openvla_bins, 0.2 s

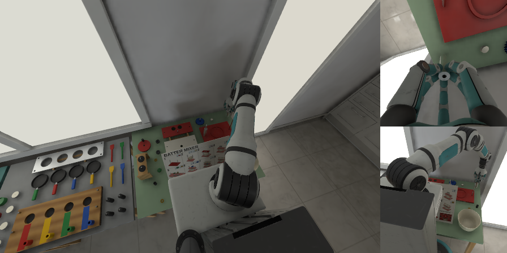R 328 -140 1162, 0 56 83, -59 -67 45, 18, tips 0 -17 146, 16 -5 147, 10 14 147, -10 14 146, -14 -4 147. Base. Camera 1794, 0 -56 -83

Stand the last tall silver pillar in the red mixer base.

128 119 99 128 128 128 5 128 128 128 128 128 128 128 128 128 128 128 128 128 128 128 128 128 128
